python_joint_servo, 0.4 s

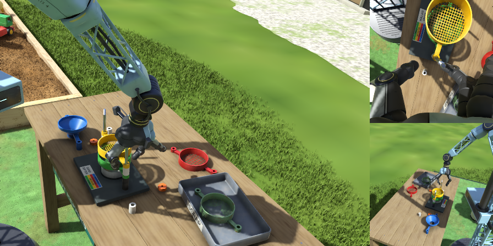R joints -3 47 38 112 -22 40 -27, 502 343 925, -27 9 -96, 21 98 3, 53, tips 0 -44 176, 30 124 157, 0 33 177, -30 124 157. Torso joints 584. Base. Camera 1096 -392 1652, -41 75 -52, 83 54 12
arm.servo_j([-0.044, 0.819, 0.655, 1.960, -0.380, 0.706, -0.470])
arm.gripper.move(0.053)
arm.move_thumb(0.000, -0.044, 0.176)
arm.move_index(0.030, 0.124, 0.157)
arm.move_middle(0.000, 0.033, 0.177)
arm.move_ring(-0.030, 0.124, 0.157)
torso.move(0.584)
base.move(0.000, 0.000, 0.000)

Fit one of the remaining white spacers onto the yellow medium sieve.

arm.servo_j([0.031, 0.878, 0.663, 1.888, -0.310, 0.768, -0.491])
arm.move_thumb(0.000, -0.040, 0.176)
arm.move_index(0.030, 0.125, 0.157)
arm.move_middle(0.000, 0.036, 0.178)
arm.move_ring(-0.030, 0.125, 0.157)
